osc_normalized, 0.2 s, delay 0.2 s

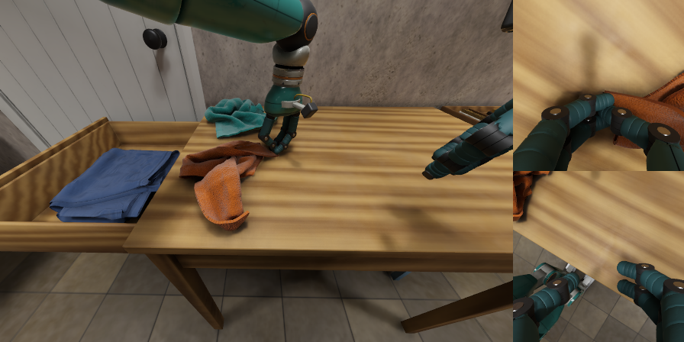R 380 -183 932, 13 31 -94, 63 -76 -16, 40, tips 0 -29 145, 12 28 146, -12 28 147. L 567 16 817, -3 5 -100, -64 77 6, 0, tips 0 8 141, 12 8 142, -12 9 142. Base. Head 9 40. Camera 192 13 1050, 76 11 -64, 15 -99 0

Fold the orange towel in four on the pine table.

[0.000, 0.000, 0.000, 0.000, 0.000, 0.000, 0.36, 0.000, 0.000, 0.000, 0.000, 0.000, 0.000, 0.000, 0.000, 0.000, -0.015, -0.044, -0.006, 0.000, 0.000, 0.000, 1.00, 0.000, 0.000, 0.000, 0.000, 0.000, 0.000, 0.000, 0.000, 0.000, 0.000, 0.000, 0.000, 0.000, 0.000]
